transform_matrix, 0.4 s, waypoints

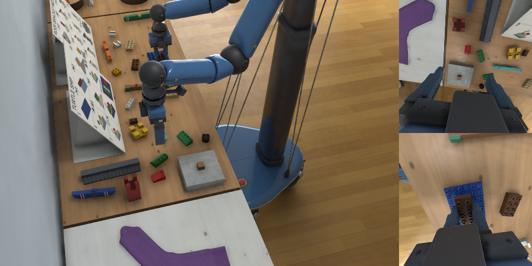R 390 -242 57, 0 1 -100, 100 -1 0, 30. L 527 394 262, 0 0 -100, 0 -100 0, 94. Base. Camera 664 1343 1258, -19 -66 -73, -96 26 2
right matrix: 0.008 1.000 0.001 0.390 1.000 -0.008 0.007 -0.242 0.007 0.001 -1.000 0.057; gripper: 0.030
left matrix: 1.000 0.000 0.000 0.527 0.000 -1.000 0.000 0.394 0.000 0.000 -1.000 0.262; gripper: 0.094
base: 0.000 0.000 0.000

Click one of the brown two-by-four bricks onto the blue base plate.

right matrix: -0.001 1.000 -0.001 0.391 1.000 0.001 0.002 -0.246 0.002 -0.001 -1.000 0.038; gripper: 0.000
left matrix: 1.000 0.000 0.000 0.528 0.000 -1.000 0.000 0.394 0.000 0.000 -1.000 0.262
